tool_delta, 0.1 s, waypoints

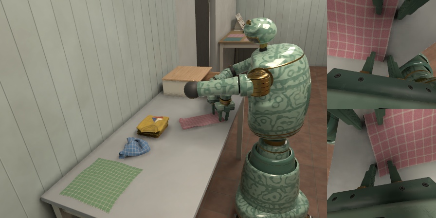R 286 764 1469, -2 99 -14, -98 -5 -20, 32. L 309 764 1371, -6 99 12, 98 4 18, 32. Base. Camera 1558, -4 43 90, 100 9 0

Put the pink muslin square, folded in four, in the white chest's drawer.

R500499503502500501499 L500500501499500500500 B500500500
